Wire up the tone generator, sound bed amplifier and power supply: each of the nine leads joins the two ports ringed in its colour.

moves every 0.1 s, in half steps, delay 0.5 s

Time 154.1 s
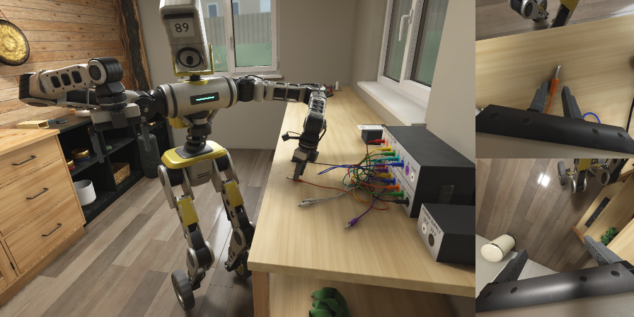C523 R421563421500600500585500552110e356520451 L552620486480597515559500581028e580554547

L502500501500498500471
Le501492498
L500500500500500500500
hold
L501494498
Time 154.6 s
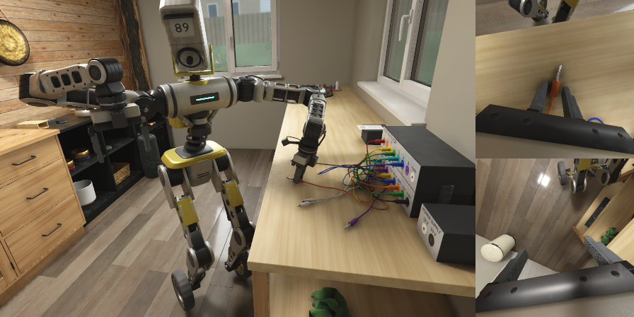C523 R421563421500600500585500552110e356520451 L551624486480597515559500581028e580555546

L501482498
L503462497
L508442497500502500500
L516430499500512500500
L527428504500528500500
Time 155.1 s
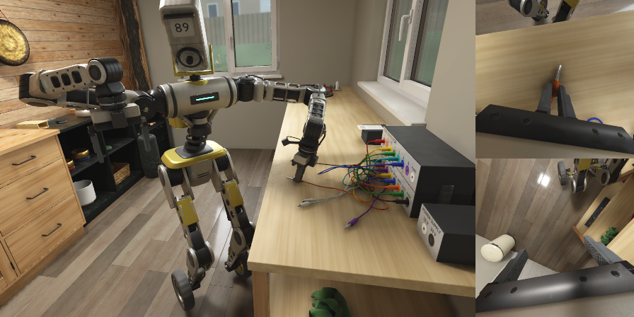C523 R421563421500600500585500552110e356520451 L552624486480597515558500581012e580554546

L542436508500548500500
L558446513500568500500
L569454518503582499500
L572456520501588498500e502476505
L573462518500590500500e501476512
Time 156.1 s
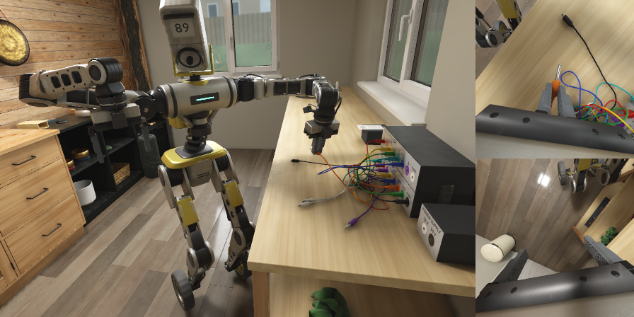C523 R421563421500600500585500552110e356520451 L573595490498597524599500510012e581543549

L571482513498590499500
L571486513498592499500
L571488513500592500500e493494543
L569490512501590498500e493494539
L564494510501580498500e494500532
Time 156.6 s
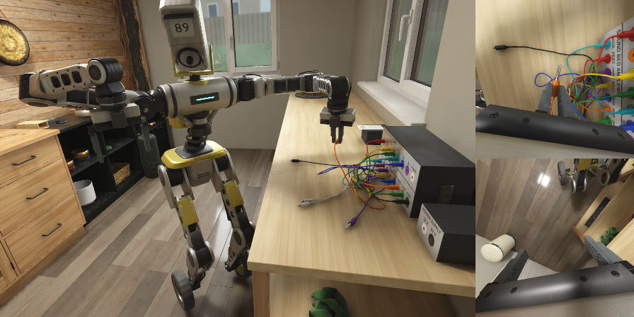C523 R421563421500600500585500552110e356520451 L591589494515597520579500439012e581542554

L558500507500566500500e495502520
L547506502500548500500
L531506499501528498500
L516506499
L504502500500504500500
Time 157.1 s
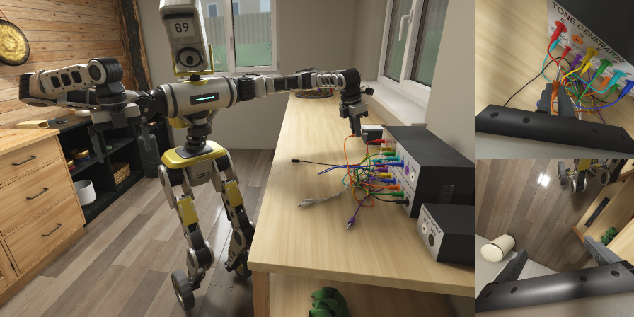C523 R421563421500600500585500552110e356520451 L612585497524597500502500400012e580541567

L500500500
hold
hold
hold
hold
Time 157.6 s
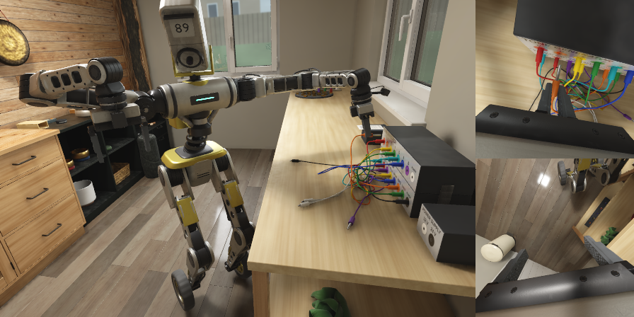C523 R421563421500600500585500552110e356520451 L620586498524597495478500402012e579541567

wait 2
L505520498
L512538497500498500500
L517546497
L517542497
L517526497
L520510496
L520502496
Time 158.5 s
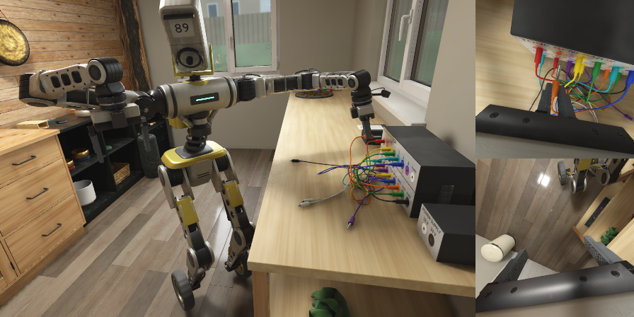C523 R421563421500600500585500552110e356520451 L621590497524597495478500402012e580542567

L517500497
L510500498
hold
hold
hold
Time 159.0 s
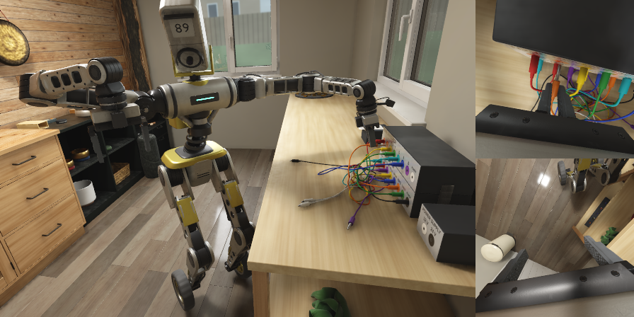C523 R421563421500600500585500552110e356520451 L626597496524597494478500402012e580543564

L520500496
L537500491
L537500491
L532500493
L525500494
hold
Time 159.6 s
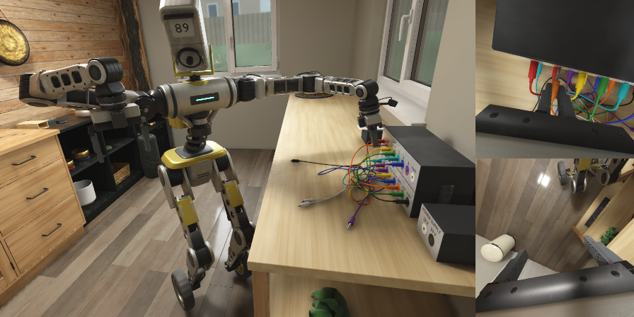C523 R421563421500600500585500552110e356520451 L627596496524597495478500402012e580543563

L505500498
L497500501
L496500500
hold
hold
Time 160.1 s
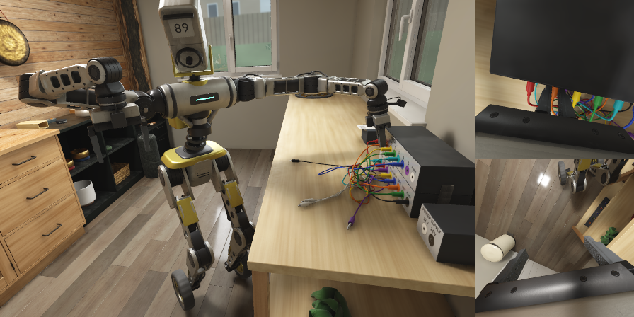C523 R420563421500600500585500552110e356520451 L633596495522597495478500402012e581544557

L500500500
hold
hold
hold
L498500499500500500516
hold
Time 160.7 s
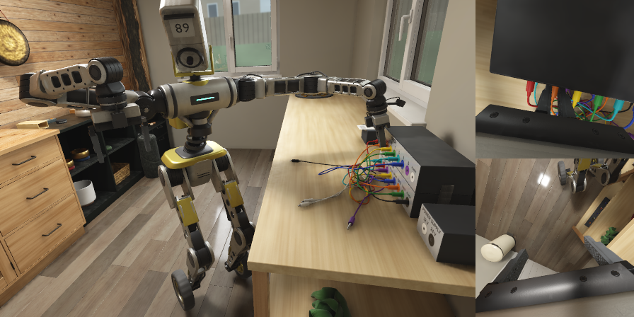C523 R421563421500600500585500552110e356520451 L633597495524597495478500402012e581544558

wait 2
L499496502
L492490503
L483478503
L476462504
L468450507
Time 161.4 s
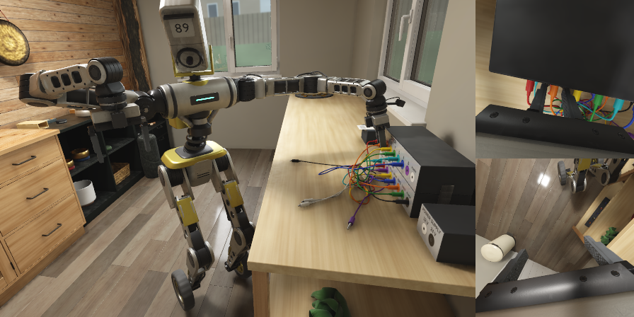C523 R421563421500600500585500552110e356520451 L633597495524597495478500402028e581544558

L463444509
L464448507
L473462505
L483478503
L492490503
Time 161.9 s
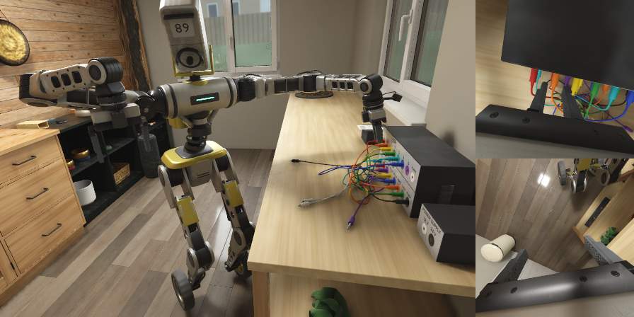C523 R421563421500600500585500552110e356520451 L628589496524597494478500402028e580542562

L497498501
hold
hold
B500500498
B500500491
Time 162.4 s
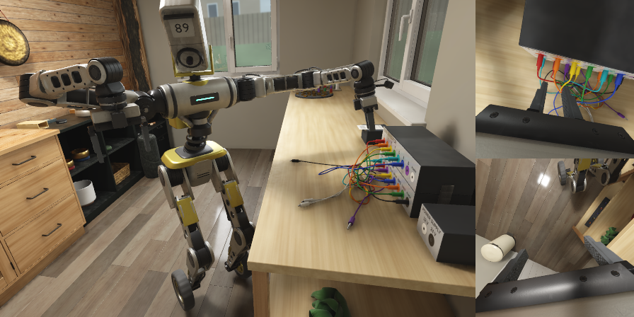C523 R421563421500600500585500552110e356520451 L622580497524597494478500402028e580540565

B500500481
L499500497 B500500469
R498500499 B500500458
R497500501 B500500448
B500500440
L499500497 B500500433
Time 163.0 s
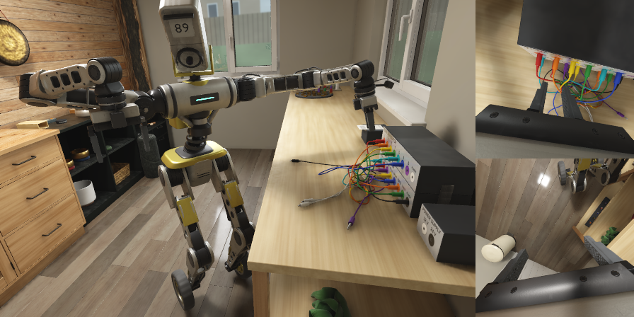C523 R419563422500600500586500551110e353520453 L621580494524597494476500403028e581540562

B500500428
B500500424
B500500422
B500500422
B500500425
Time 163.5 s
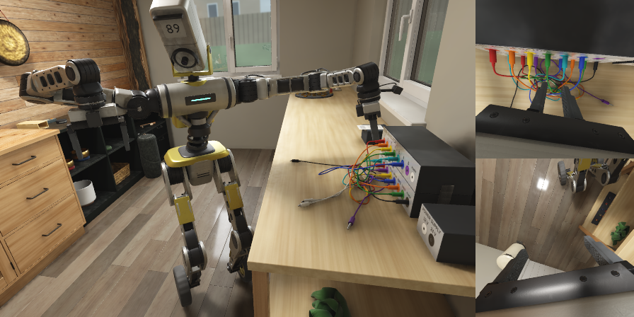C523 R401563429500600500593500536110e342520469 L612580468522597490461500408028e584540542

B500500428
B500500433
B500500440
B500500449
L502500501 B500500459
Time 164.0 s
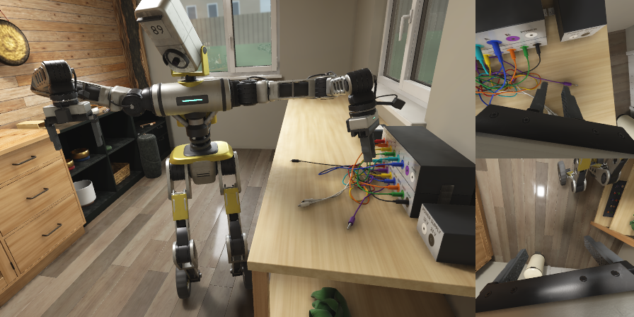C523 R373563448500600500600500508110e329520504 L587580424519597485437500423028e580540504

B500500469
L502500501 B500500480
R501500498 L502500501 B501500491
L504500502 B506500499
B517500501
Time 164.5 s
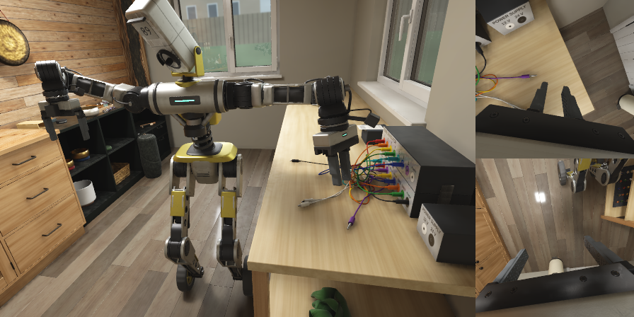C523 R355563470500600500599500484110e325520534 L557580395514597481420500440028e570540474

B530500500
B543500499
B552500500
B559500500
B562500500
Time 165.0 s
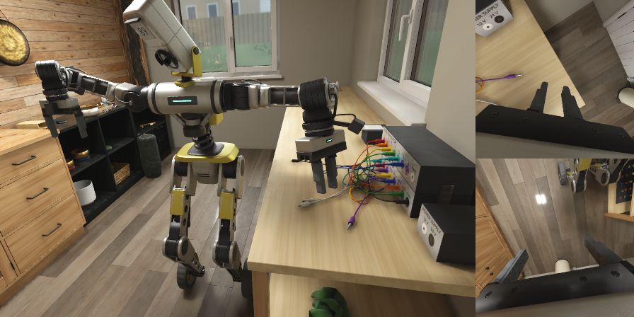C523 R351563475500600500597500478110e325520539 L548580388513597479416500446028e565540464

B562500500
B559500500
B553500500
B544500500
B533500500
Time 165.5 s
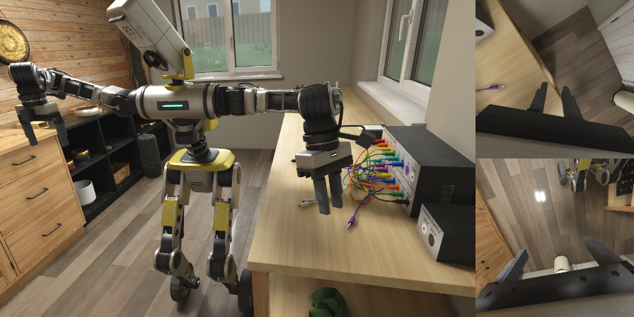C523 R346563452500600500597500478110e320520518 L543580365513597479416500446028e560540443

B521500499
B509500500
B501500506
B498500516
B499500527
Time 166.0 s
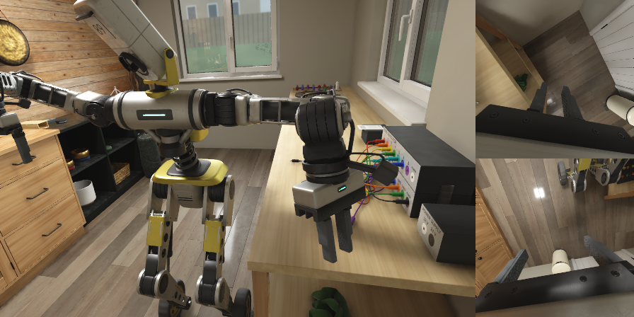C523 R338563420500600500597500478110e313520485 L535580333513597480416500446028e553540410

R502500496 L502500501 B500500538
B501500548
B501500556
L502500501 B501500564
B500500570
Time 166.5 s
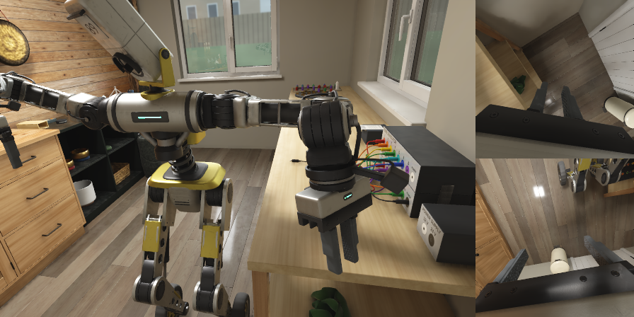C523 R339563415500600500598500480110e312520481 L537580332514597480417500444028e554540410

B500500574
R502500501 B500500577
B500500578
L501502503 B500500578
R500500500 B500500576
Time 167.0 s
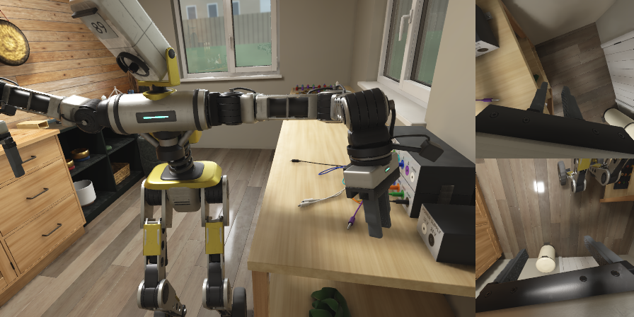C523 R354563394500600500600500501110e314519449 L566580357518597483431500427028e566540440

L500500500 B500500572
B500500566
B500500559
B500500551
L499500497 B500500541
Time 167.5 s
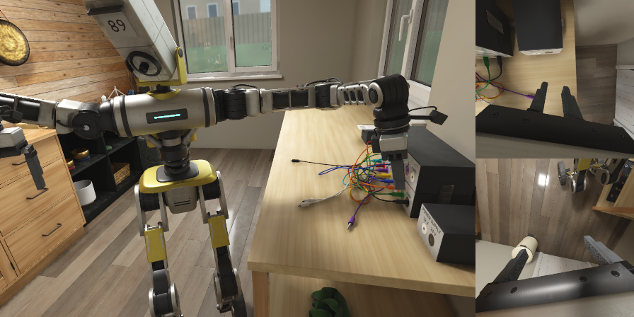C523 R381563373500600500595500530110e327519414 L595580399522597489455500411028e570540479

R498500499 B500500531
B500500520
R497500501 B500500510
L499500497
hold
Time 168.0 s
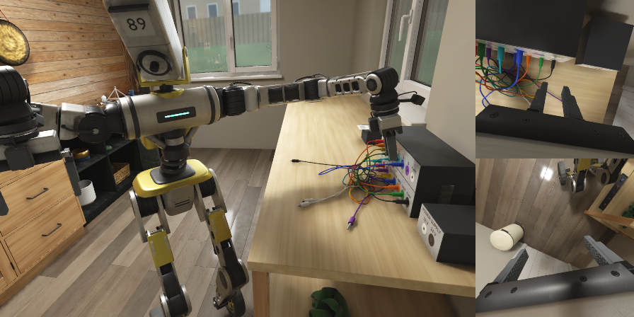C523 R404563363500600500587500550110e340519395 L607580433523597494475500403028e567540503

hold
hold
L491500496500490504500
L479500488501478512500
L463502476502460521500
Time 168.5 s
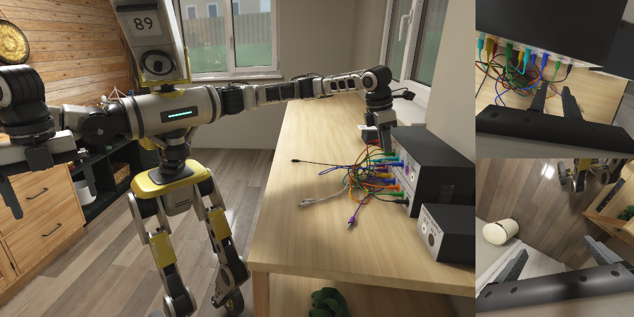C523 R411563361500600500583500555110e345520388 L609580444524597495482500402028e565540511

L450506466499442530500
L439510456495430535500
L434516452490424537500
L433524449483422536500
L436530448480424535500e497516512
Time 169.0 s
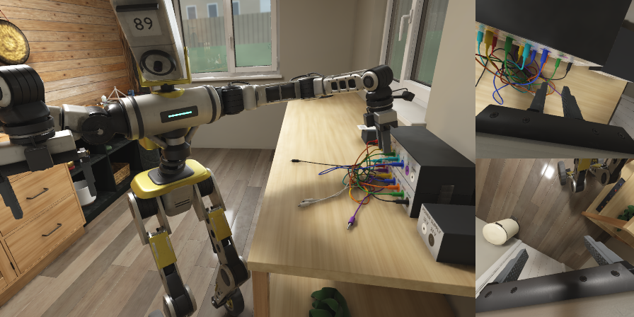C523 R411563361500600500583500555110e345520388 L607580443520598497490500401028e566540509

L445534453479432528500e497516525
L455536459479444521500e497512530
L471532473485464513500e495514524
L484522486490480507500e499512513
L495512496e499506506
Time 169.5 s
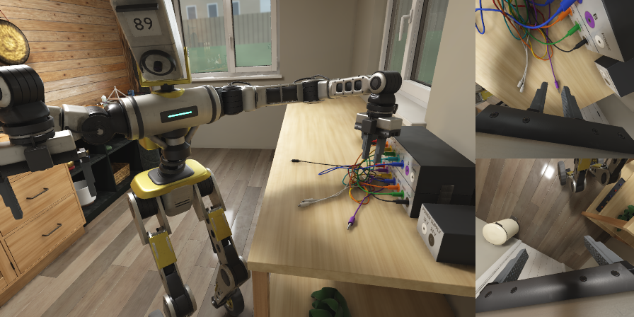C523 R411563361500600500583500555110e345519388 L589584430488599491557499418028e567543501

Le501496503
L500500500500500500500
hold
L500500500
L500504500
